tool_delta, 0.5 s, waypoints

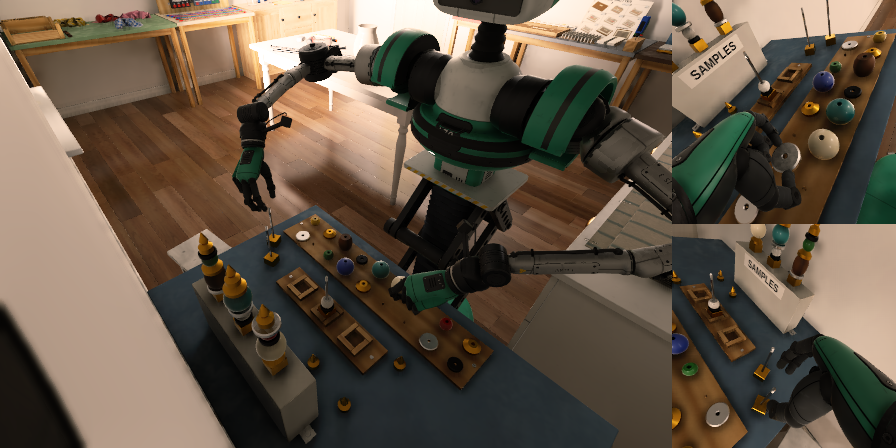R -179 544 720, 27 96 -9, -35 1 -94, 44, tips 15 17 124, 24 76 126, 6 76 125, -10 40 66, -22 39 59. L 178 648 485, -5 96 27, 100 3 8, 22, tips 17 -21 106, 17 -72 108, 6 -44 63, -10 -41 56, -22 -41 51. Base. Camera 702, 0 66 76, 100 -1 0

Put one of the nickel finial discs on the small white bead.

R499500501499500501499t500499500r500500500l501500499 L503407442511499458486t501486496i502514494m500500500r499499499l500499500 B500500500
